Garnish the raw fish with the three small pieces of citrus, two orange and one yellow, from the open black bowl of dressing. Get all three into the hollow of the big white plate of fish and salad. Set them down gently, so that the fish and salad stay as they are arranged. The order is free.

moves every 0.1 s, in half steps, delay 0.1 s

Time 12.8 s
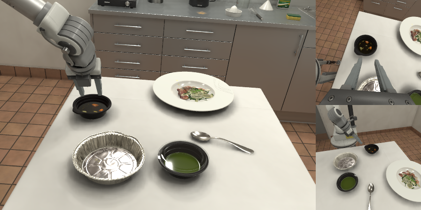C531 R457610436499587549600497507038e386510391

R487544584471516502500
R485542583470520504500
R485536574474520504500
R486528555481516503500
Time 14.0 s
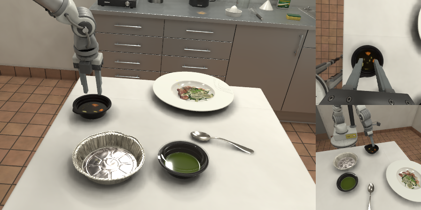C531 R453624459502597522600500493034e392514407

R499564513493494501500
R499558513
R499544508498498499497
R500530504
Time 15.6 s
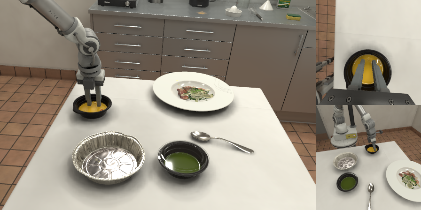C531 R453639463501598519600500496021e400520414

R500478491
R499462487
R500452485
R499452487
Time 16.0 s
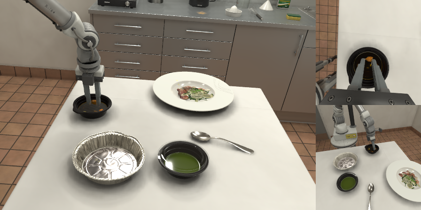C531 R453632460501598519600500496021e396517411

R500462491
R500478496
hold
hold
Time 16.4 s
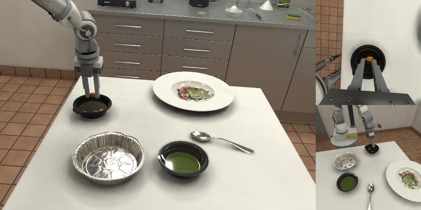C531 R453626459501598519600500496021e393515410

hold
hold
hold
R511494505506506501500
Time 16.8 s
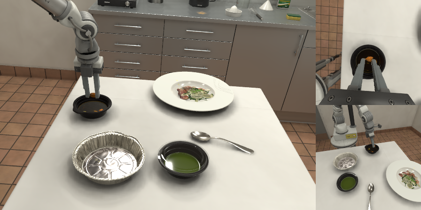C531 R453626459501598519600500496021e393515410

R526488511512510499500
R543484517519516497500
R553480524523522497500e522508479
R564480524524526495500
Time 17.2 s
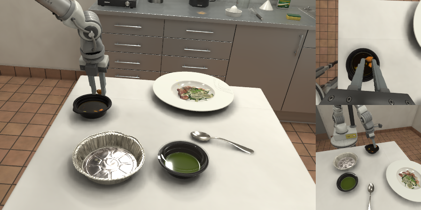C531 R461623463505595531599500484021e396516407

R565482527522526495500
R568486528522526495500
R573490528520528494500
R579496529518530493500
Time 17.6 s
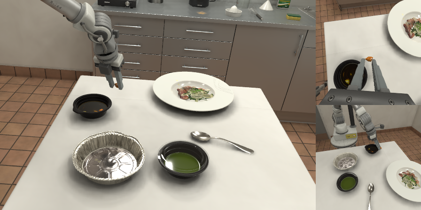C531 R476620468516589543594500465021e402519405

R580498531514532493500
R584500528511534494500
R587500530507534494500
R592502530503534497500
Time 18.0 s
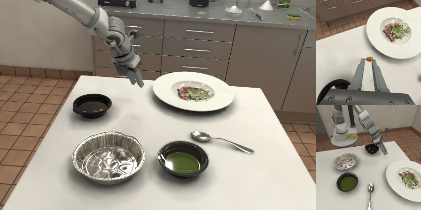C531 R494620474530584545582501443021e408525411

R592502530501534498500
R589504526497534501500
R587504526496534505500
R572506521494528504500
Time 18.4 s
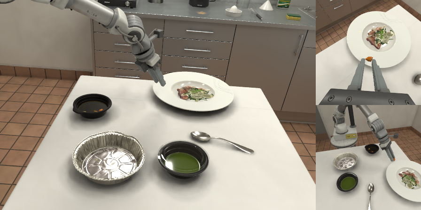C531 R513621480539585535566501425021e415538426

R549504513495520502500
R524500506497510501500
hold
hold
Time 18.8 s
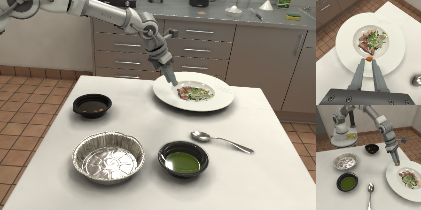C531 R520621482540587529559500419021e418545431

R500500500
R502502501
R507506499500494500500
R515512496500486500500
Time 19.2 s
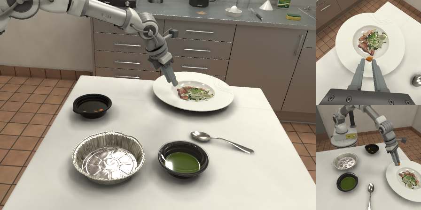C531 R520622482540587530560500420021e419546431

R526524492500478500500
R534532493501472498500
R538544497503472499500
R537548505503478499500
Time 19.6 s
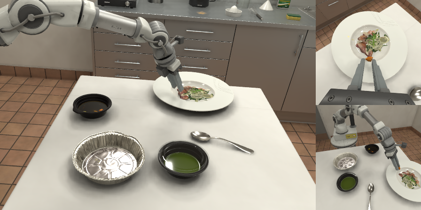C531 R527628481534586537573500432021e427556426

R526542510500486500500
R516530509500494500500
R508518508
R506512507500500500507
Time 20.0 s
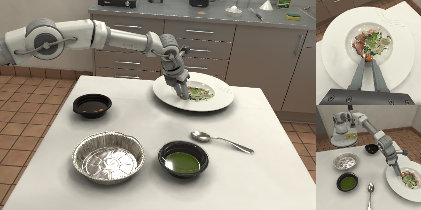C531 R531635482532586539578500437021e432568426

R503504503
hold
R500500500
hold
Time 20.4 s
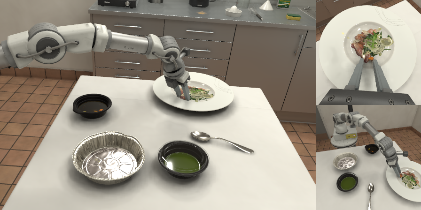C531 R531636483532586539578500437028e433570426

hold
hold
R494486493
R486472487501496498500
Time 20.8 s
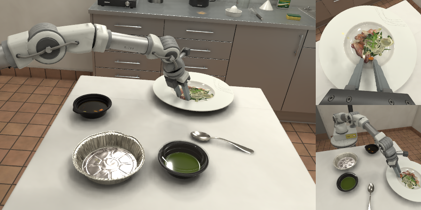C531 R531635482532586539578500437028e432568426

R471456481503488497500
R457452479505478498500
R446454478506470496500
R443464481506466496500
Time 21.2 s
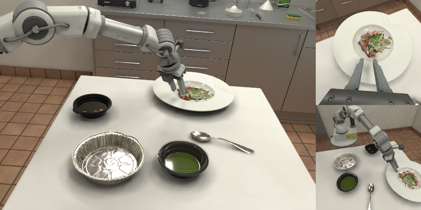C531 R524627479529585545584500446028e429556421

R444474484505464498500
R446478485504462500500
R444484484502462501500e497480457
R444488484499462502500
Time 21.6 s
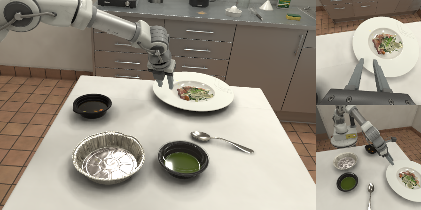C531 R510621475515582555597500474028e425543409

R445494482497464501500
R445496482497464501500
R445498482495464502500
R448500484491464500500
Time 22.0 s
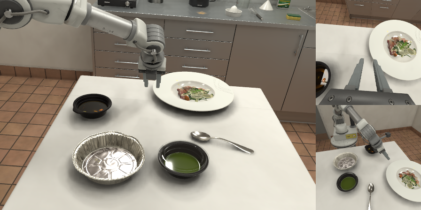C531 R498620471500584555600500501028e424540404

R448500484489464500500
R449500482489466500500
R449502482487466499500
R449502482484466497500
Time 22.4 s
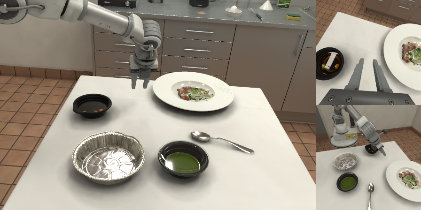C531 R487620467487588546596500527028e422537404

R451502483485466495500
R451504483484468493500
R453504483484468493500
R455506484483470490500
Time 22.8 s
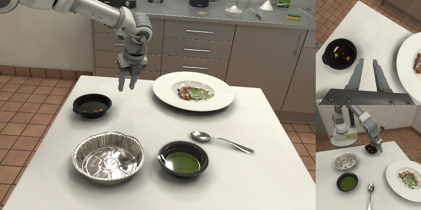C531 R477620464483593531587500549028e417532406

R458510481481470489500
R455510482482470487500
R459514484482472486500
R459514484483472484500
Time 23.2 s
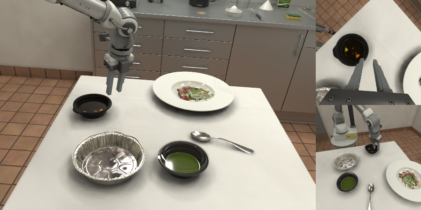C531 R467623460487598515574500567028e410526409

R459516484483472484500
R462516483485474485500
R469514486487480485500
R478510490490486487500
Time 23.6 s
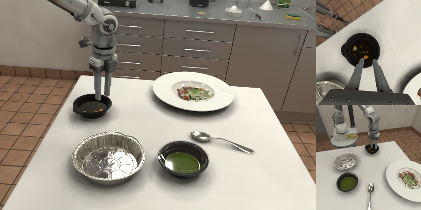C531 R460626457497600502560500580028e402520411

R488506497494492493500
R496502498
hold
hold
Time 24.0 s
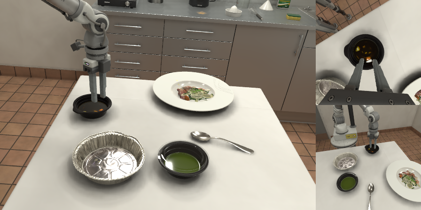C531 R458627456500600500557500582028e400519412

R500504500504498506497
R500512500509498510496
R503522499512498516500
R500530500513496521497
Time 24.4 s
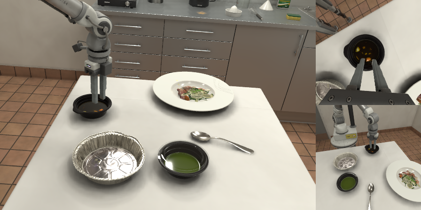C531 R458629456493600505556500583024e404521410

R499538502512496518500
R497538503510498513497
R497530503
R497520501
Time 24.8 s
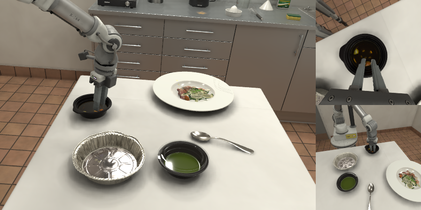C531 R458637457483598511555500584018e411527408

R498514499
R503506497
hold
R503500499
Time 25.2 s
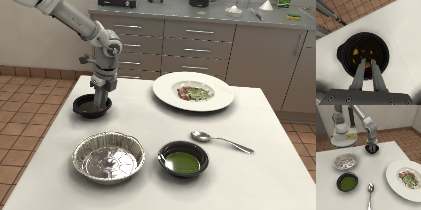C531 R458638456483598511555500584018e412527408

R502500501500500500497
R502500501500500500496
hold
R501500498
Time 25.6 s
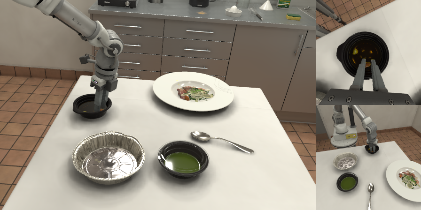C531 R458639456483598511555500584016e412528408

hold
hold
R500500500500500500496
R500500500500500500509
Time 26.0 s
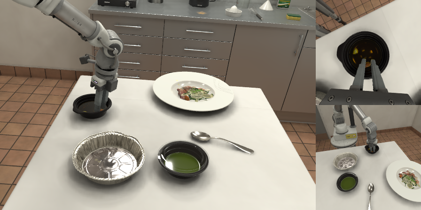C531 R458639456483598511555500584016e412528408

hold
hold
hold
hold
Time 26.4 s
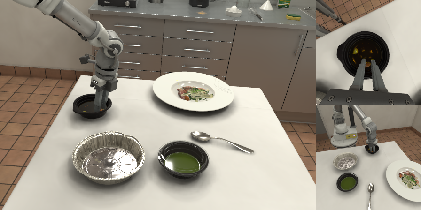C531 R458639456483598511555500584017e412528408

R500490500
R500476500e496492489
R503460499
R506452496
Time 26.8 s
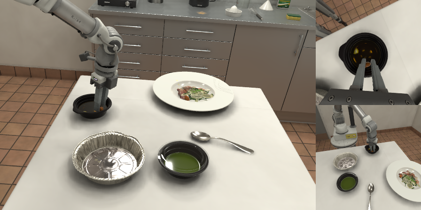C531 R458634456483598511555500584017e411526406

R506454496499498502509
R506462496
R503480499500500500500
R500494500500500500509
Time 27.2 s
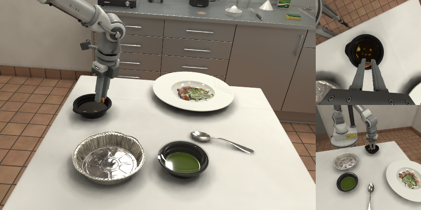C531 R460626455482598511554500584018e409524406

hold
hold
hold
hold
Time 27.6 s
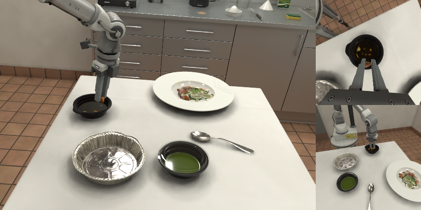C531 R459626455482598511554500584018e408524406

hold
R508496506502510501500
R518492513503518503500
R529488517504528506500
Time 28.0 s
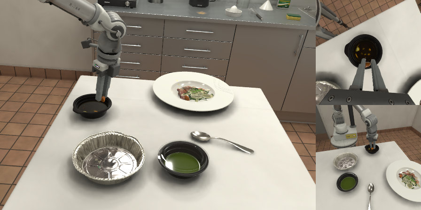C531 R461625457482598513559500580017e409525406

R534486522506534507500
R537484525506536505500
R539486526506538505500
R541488525508538506500
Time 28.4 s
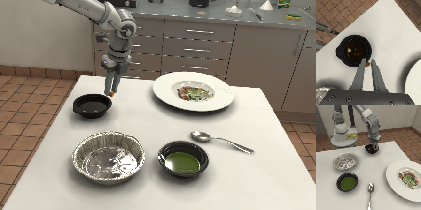C531 R469622462482596522578501562017e413528407

R540490524509538504500
R540492524509538504500
R539494526507536503500
R540498524509538504500
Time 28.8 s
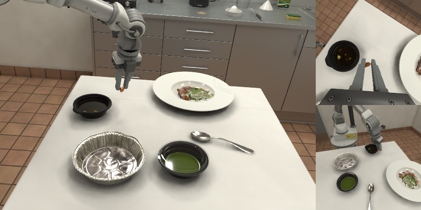C531 R478620467486594532592501538017e416531408

R539498526510538502500
R540498524511538500500
R539500526511536500500
R537500525511536500500
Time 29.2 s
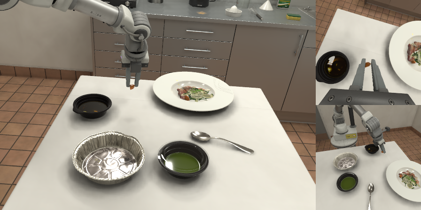C531 R486620472495591542599500511017e418533409

R537498525509538500500
R538498523510538498500
R540500524512536499500
R540502524512536499500
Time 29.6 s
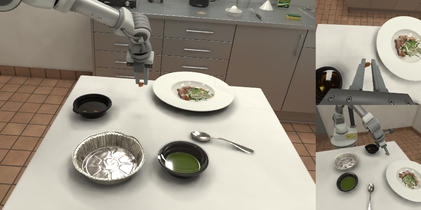C531 R494620477508587548599500483017e418534411

R540502524510538498500
R538502523509538495500
R537502525511536494500
R537504525511536494500
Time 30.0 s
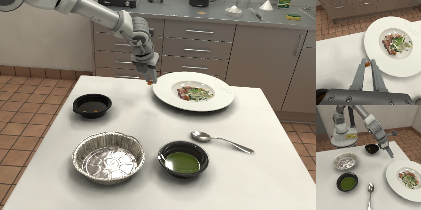C531 R503620483524583550590500457017e417535415

R537506525510538493500
R540508524508538492500
R540510524508536492500
R540514524509536491500
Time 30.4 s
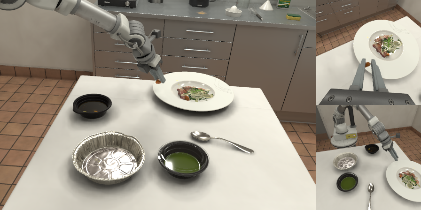C531 R511622488541578547575500434017e416537422

R541520527509536491500
R548530530508536492500
R551538534506532492500
R542538529503520493500
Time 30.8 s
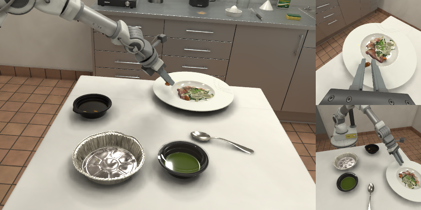C531 R521628494556573539556500417017e415545436

R532532521
R521522512
R512514508500500500510
R505506504500500500508
